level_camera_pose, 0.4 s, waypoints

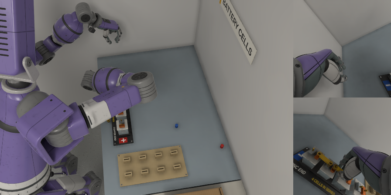R -173 1079 742, -1 100 -6, 98 2 20, 7, tips 14 34 124, 23 57 125, 6 57 125, -10 43 55. L -203 938 1022, 0 100 0, -91 0 -42, 18, tips 15 -30 124, 23 -63 126, 7 -64 125, -10 -40 66. Base. Camera 1179, -3 82 58, 100 4 0
R457770436499600494598502520007t500500500i500500500m500500500r500500500 L449735506500600500409500458018t500500500i500500500m500500500r500500500 B500500500

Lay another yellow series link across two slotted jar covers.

R457770436500600494598502520011t500498500i500502500m500502500 L449735506500600500409500458045t500513500i500486500m500487500
